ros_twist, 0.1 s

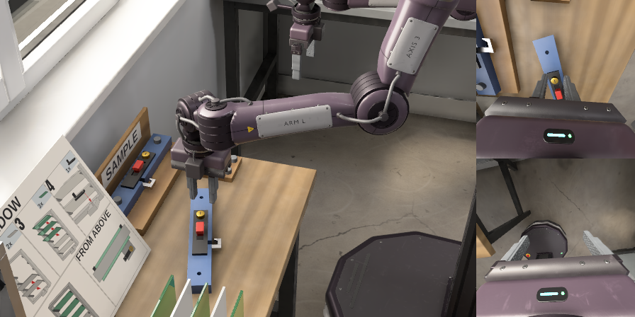R 412 -163 111, 0 0 -100, 0 -100 0, 110. L 467 354 75, 1 0 -100, -100 -5 -1, 32. Base. Camera -11 1339 1027, 29 -73 -62, -93 -36 -2

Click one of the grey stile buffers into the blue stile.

right_twist: {linear: {x: 0.000, y: 0.000, z: 0.000}, angular: {x: 0.00, y: 0.00, z: 0.00}}
right_gripper: {position: 0.110}
left_twist: {linear: {x: 0.013, y: -0.211, z: -0.003}, angular: {x: 0.04, y: 0.06, z: -0.07}}
left_gripper: {position: 0.032}
cmd_vel: {linear: {x: 0.000, y: 0.000}, angular: {z: 0.00}}
